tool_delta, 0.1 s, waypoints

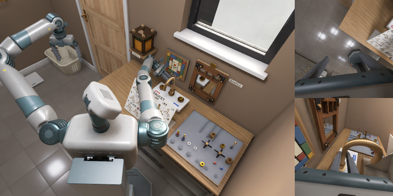R 226 1066 1034, 73 53 -43, -51 -1 -86, 22. L -493 765 941, 0 100 0, 100 0 -2, 128. Base. Camera 1279, 2 78 63, 100 -2 0

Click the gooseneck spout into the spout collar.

R492501508501494499479 L501501500500500500500 B500500500
